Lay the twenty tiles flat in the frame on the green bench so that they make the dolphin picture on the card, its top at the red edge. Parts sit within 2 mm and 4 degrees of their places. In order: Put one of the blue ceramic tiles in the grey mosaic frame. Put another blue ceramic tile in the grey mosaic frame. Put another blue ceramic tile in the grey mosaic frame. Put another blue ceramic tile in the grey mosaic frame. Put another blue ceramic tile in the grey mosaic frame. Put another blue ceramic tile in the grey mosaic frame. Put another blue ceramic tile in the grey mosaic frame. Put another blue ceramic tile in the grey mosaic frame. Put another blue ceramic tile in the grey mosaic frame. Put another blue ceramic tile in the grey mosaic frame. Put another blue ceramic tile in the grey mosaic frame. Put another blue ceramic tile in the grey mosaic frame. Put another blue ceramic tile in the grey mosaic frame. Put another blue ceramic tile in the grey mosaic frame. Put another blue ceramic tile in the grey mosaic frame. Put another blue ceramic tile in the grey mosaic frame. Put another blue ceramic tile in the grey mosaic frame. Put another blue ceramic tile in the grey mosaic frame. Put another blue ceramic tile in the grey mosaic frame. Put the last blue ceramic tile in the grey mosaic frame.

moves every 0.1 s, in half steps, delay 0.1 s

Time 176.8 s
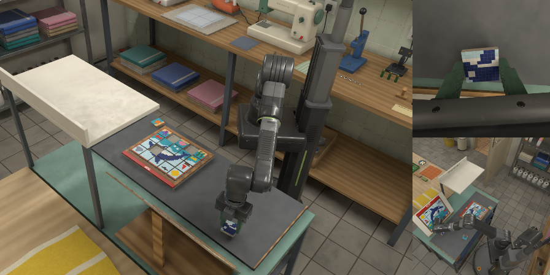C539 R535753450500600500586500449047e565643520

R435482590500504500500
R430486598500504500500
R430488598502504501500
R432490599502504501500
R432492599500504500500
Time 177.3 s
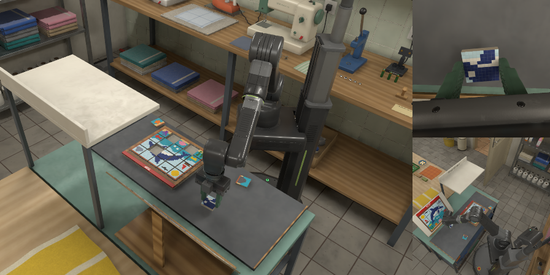C539 R517749475500600500584500445047e556631533

R430494598500504500500
R429496600502504501500
R432496599502506501500
R432498599
R432500599500504500500
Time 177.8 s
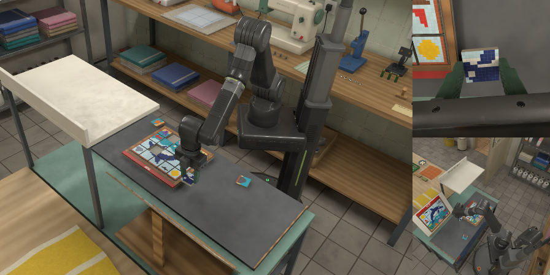C539 R498748501500600500581500442047e546625546

R432502599502504501500
R430502598502504501500
R432504599500506500500
R432506599
R434506596501504503500
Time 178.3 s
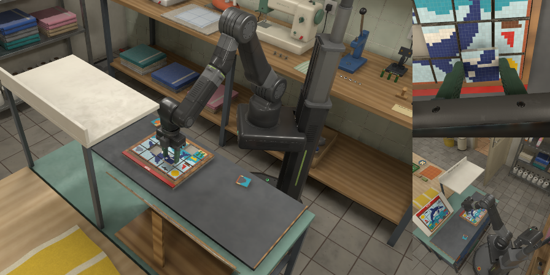C539 R478750528501600500579499438047e534623558

R440508585501504503500
R450510573502504501500
R465514554
R477514536
R490508517
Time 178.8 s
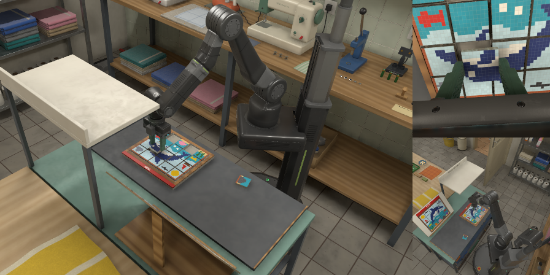C539 R465753547500600500577500436047e523625567

hold
hold
hold
hold
R502506501
R503514502
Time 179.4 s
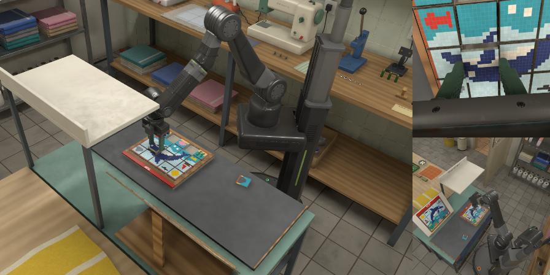C539 R464754549500600501577500436047e522626567

R503514502
R502510501
hold
R501500503499502502510
R501498503499502502509
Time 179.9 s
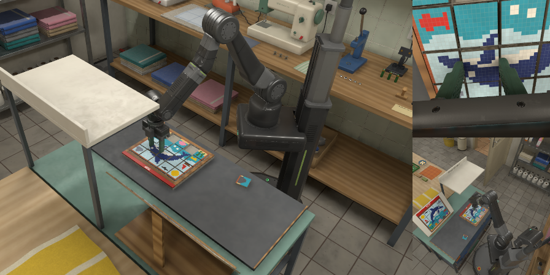C539 R464757548500600501577500436047e520627566

R502498501500500500500
R502498501
hold
hold
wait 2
R502486501
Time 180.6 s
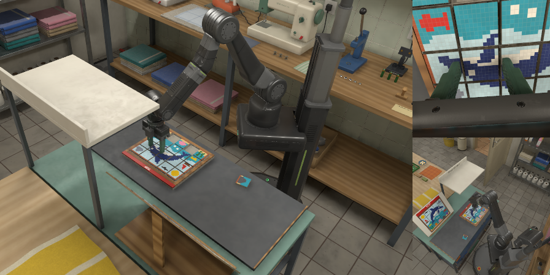C539 R464757549500600500577500436056e520627566

R503474506
R501470531500502500500
R497474558500504500500
R493478593500508500500
R494484621500510500500
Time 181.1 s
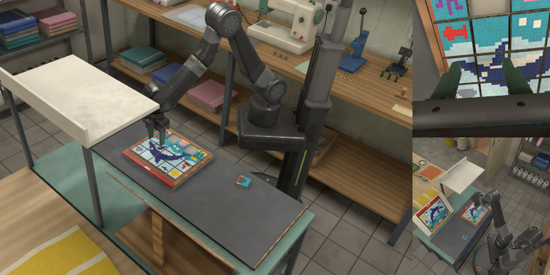C539 R463752557500600500575500434056e522624571

R494492632500510500500
R493500630500510500500
R492506615500510500500
R496514597500508500500
R499522571502506501500
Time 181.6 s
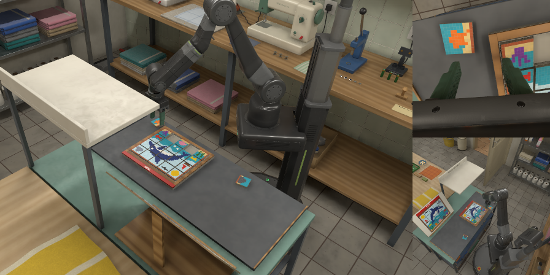C539 R460751590500600499569499427056e519621588

R498526547
R501516523
hold
hold
hold
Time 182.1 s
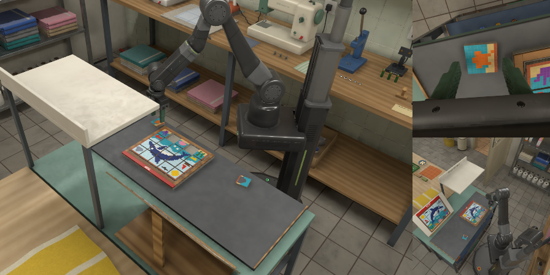C539 R460756599500600500567500426056e515623593

R502500501
hold
hold
R501500498
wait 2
R502498501
hold
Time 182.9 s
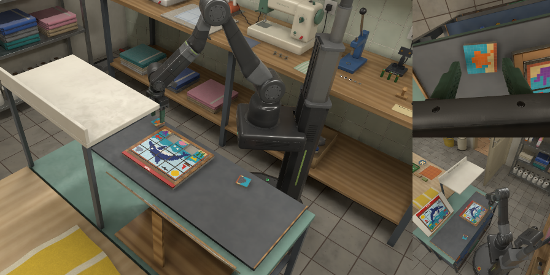C539 R460756599500600500567500426056e515623593

R502506501
R502520501
R502526501
R502522501
R502514501
hold
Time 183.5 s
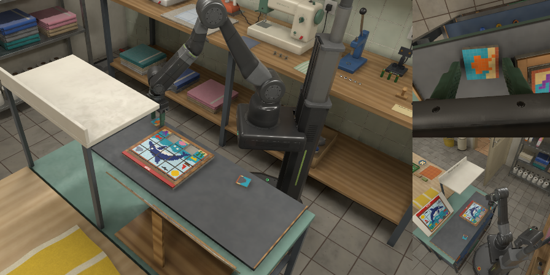C539 R460761599500600500567500426056e512626592

R502500501
R502500501500502500460
R503500499500502500460
R503498499500500500460
hold
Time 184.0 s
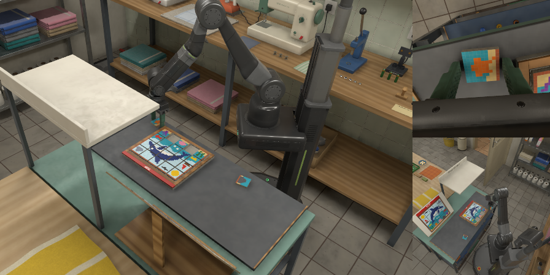C539 R460762599500600500567500425056e511626592

R502498501500500500490
R502498501500500500490
R500498500500500500490
hold
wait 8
R502474501
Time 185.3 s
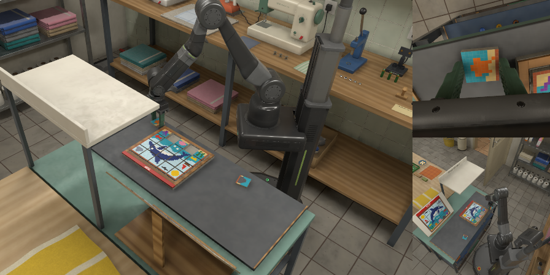C539 R460761599500600500567500426047e511626592

R505452499500498500500
R515450486499486502500
R527464472500470500500
R540474454500450500500
R550480441500438500500
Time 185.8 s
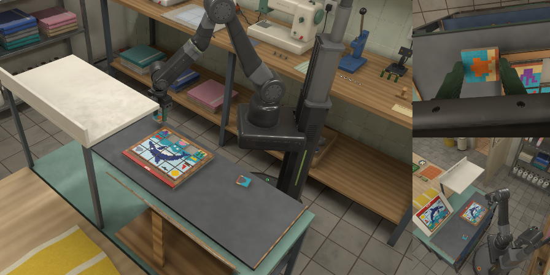C539 R464752594500600500578500437047e519620591

R555484435500432500500
R558490434498430499500
R558494434498430499500
R558494434500432500500
R560498435500432500500
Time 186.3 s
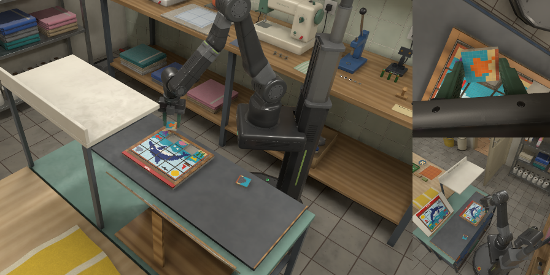C539 R479749576500600500600500498047e531615584

R557500436498432499500
R555504435498432499500
R556508438500432500500
R551510444500440500500
R543512453498450499500
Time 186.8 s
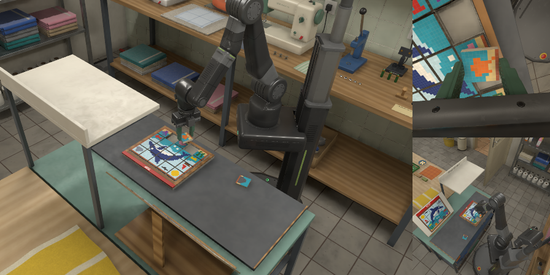C539 R493750560500600501585500553047e540613575

R530516467498464499500
R521520480498476499500
R510512490500488500500
R504502498
hold
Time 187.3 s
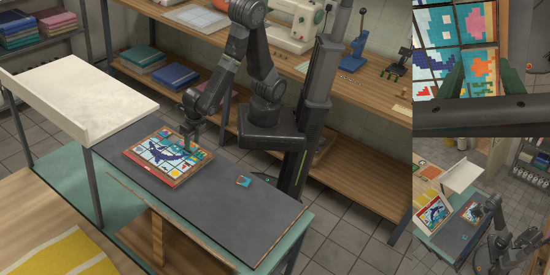C539 R500754552500600500564500577047e541614568

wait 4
R499500502
hold
hold
hold
R501506503
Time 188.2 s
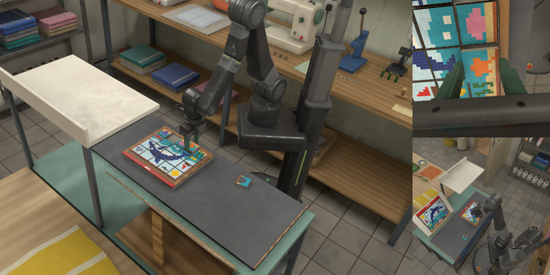C539 R500754552500600500564500577047e541614568

R501514503
R501514503
R502508501
R502502501
R501500503498500499510
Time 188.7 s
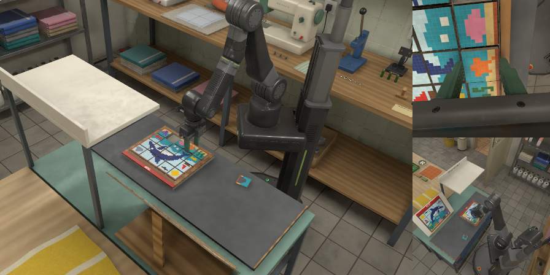C539 R500757552500600500564500577047e539616566

R501500503498500499509
R502500501500500500500
hold
hold
hold
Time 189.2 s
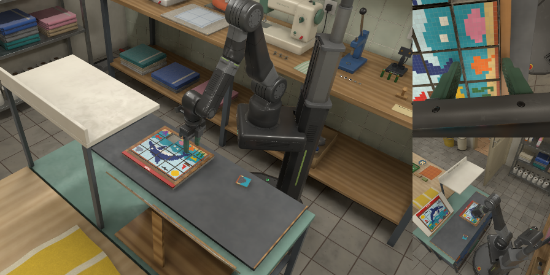C539 R500757552500600500564500577056e539616566

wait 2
R501486503
R504476500
R519472488500498500500
R539474472500494500500
R562478452500492500500
R580484440500490500500
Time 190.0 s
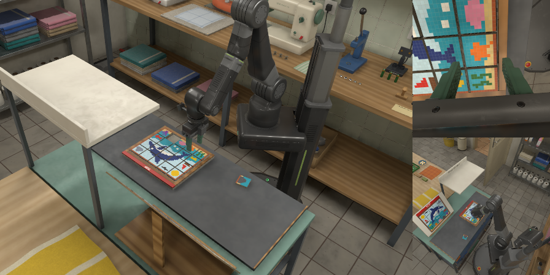C539 R504752549500600500563500578056e545613568

R586488434500488500500
R587492432498488499500
R587496432498488499500
R587500432498488499500
R587504432498488499500
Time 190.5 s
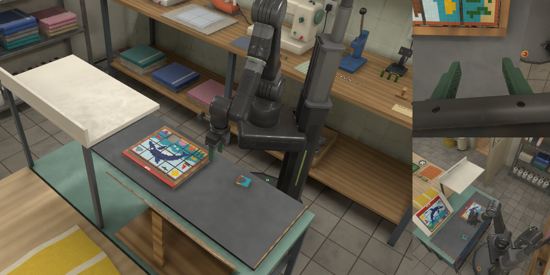C539 R527749531499600500554500584056e560611563

R586508434499488497500
R577512442499490497500
R564518452498492499500
R546522464498494499500
R529524477
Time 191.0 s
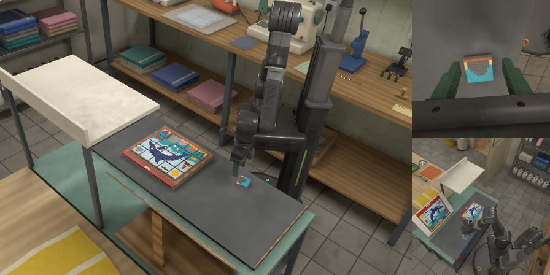C539 R548752514500600500546500589056e572613554

R513514489500498500500
R504504498
hold
hold
hold
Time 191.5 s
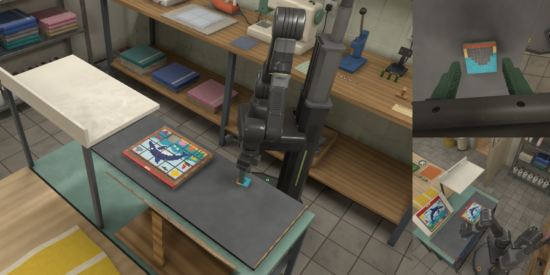C539 R552756511499600500544500590056e574616550

hold
R500514500
R499526502
R499526502
R499518502
R501510503
hold
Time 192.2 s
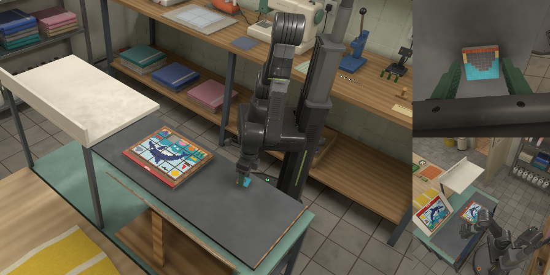C539 R552761511500600500544500590056e573619545

R499500502
R499500502498500499460
R499500502500500500460
R499498502500500500460
R500498500500500500460
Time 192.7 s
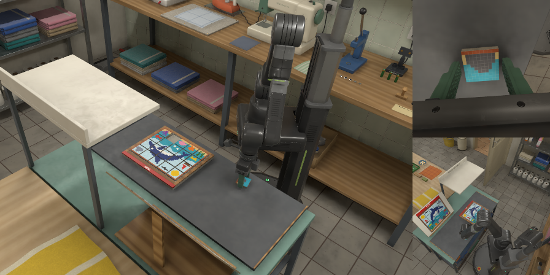C539 R552761511500600500544500590054e573619545

R499498502500500500490
R501500503500500500490
R501500503500500500490
hold
R499498502
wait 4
R499476502
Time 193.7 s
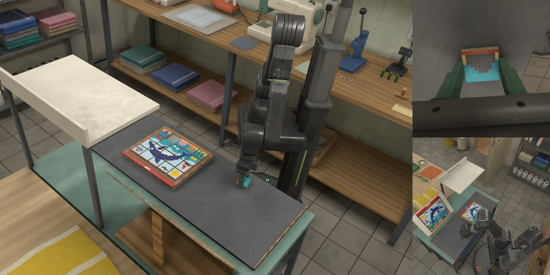C539 R552761511500600500544500590047e573619545

R495452504498502499500
R479450520500516500500
R458462538500532500500
R428474558500550500500
R406482576500566500500
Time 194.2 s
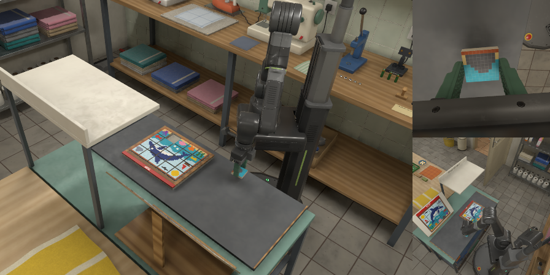C539 R546751516500600500558500581047e571613555

R400488583500574500500
R400490583502574501500
R398492582502572501500
R398496582502572501500
R399500585502574501500
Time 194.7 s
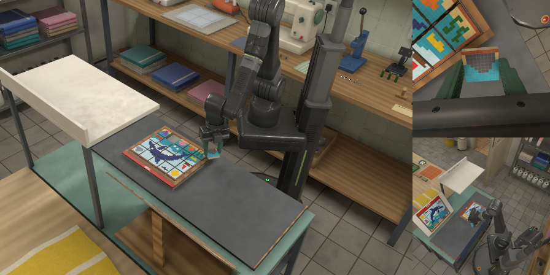C539 R518749538501600499596499526047e557610566

R399502585502574501500
R399504585502574501500
R401508582501572503500
R410512573501564503500
R426514561502554501500
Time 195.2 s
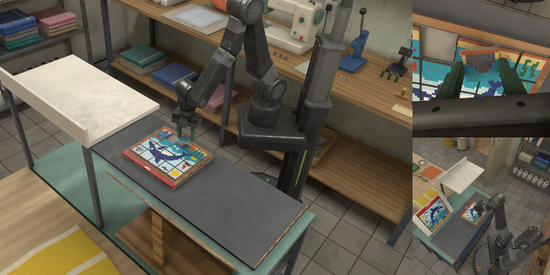C539 R491750560500600499591499459047e540613574

R446518545502540501500
R464520530502526501500
R482512515502512501500
hold
hold
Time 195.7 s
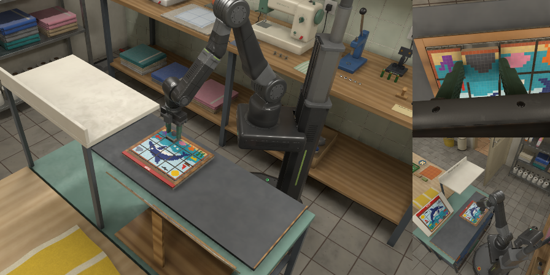C539 R480754569500600500577500436047e529617577

hold
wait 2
R502508501
R502514501
R502514501
R502510501
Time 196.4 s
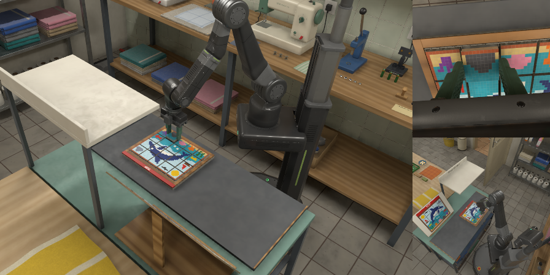C539 R480756568500600501577500436047e528618576

hold
R502500501499502502510
R502500501499502502509
R502500501500500500500
hold
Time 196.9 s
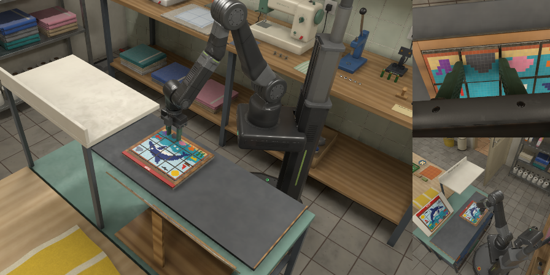C539 R480757568500600500577500436047e527619576

hold
hold
R501486503
R502470501500500500540
R509442500500498500540
R514414499500498500540
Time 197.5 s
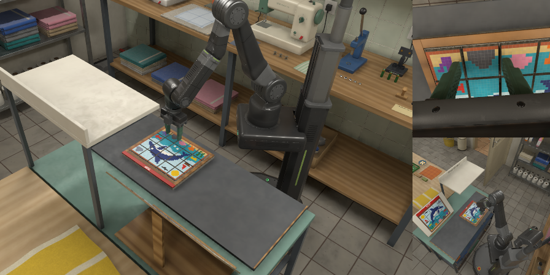C539 R480755568500600500577500436056e529618577

R522394498500498500540
R527386497500496500529
R529388498500496500500
R529396498500496500500
R525412496498496499500
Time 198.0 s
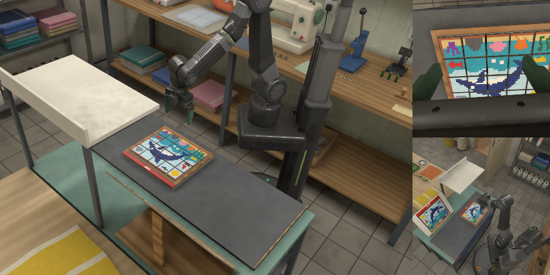C539 R486727568499600500579501438110e551606588

R521426496499496497500
R514448499501498498500
R509466500
R506484501
hold
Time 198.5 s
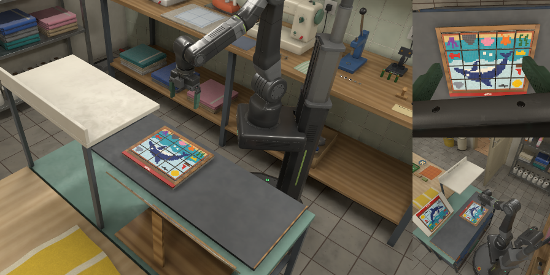C539 R490709567500600500580500440110e564602595

R500500500
R500500500500498500500
hold
hold
hold
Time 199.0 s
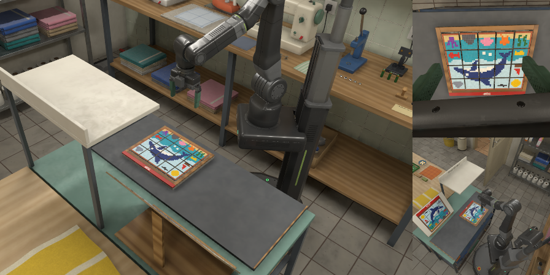C539 R491709567500600500581500441110e564602595

hold
hold
hold
hold
hold
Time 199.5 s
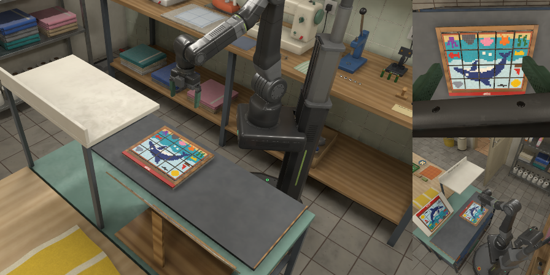C539 R491709567500600500581500441110e564602595

hold
hold
hold
hold
hold
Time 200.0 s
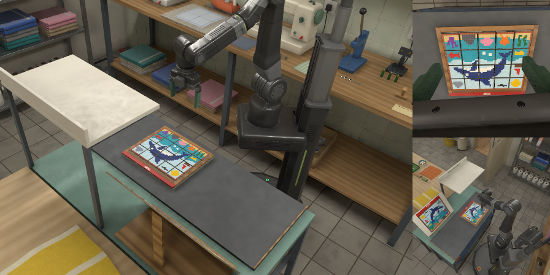C539 R491709567500600500581500441110e564602595

done
